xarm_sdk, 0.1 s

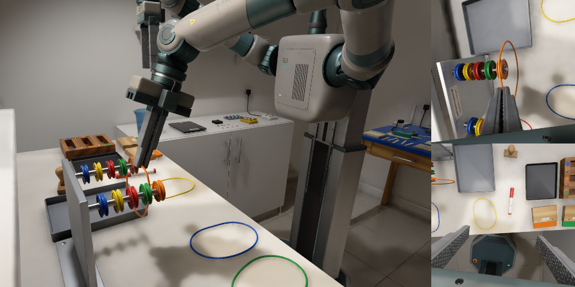R 643 -26 368, 0 0 -100, 0 -100 0, 128. L 723 286 189, 34 7 -94, -91 -21 -35, 2. Camera 798 847 413, -38 -87 -31, -92 39 4
right.set_servo_cartesian([642.9, -25.7, 368.3, 179.9, 0.1, 0.0])
right.set_gripper_position(850)
left.set_servo_cartesian([722.7, 286.2, 189.1, -159.6, -0.1, -77.3])
left.set_gripper_position(17)

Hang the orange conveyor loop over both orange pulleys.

right.set_servo_cartesian([642.8, -25.6, 368.3, 179.9, 0.1, 0.0])
left.set_servo_cartesian([714.6, 311.1, 187.4, -159.6, -3.9, -72.2])
left.set_gripper_position(0)
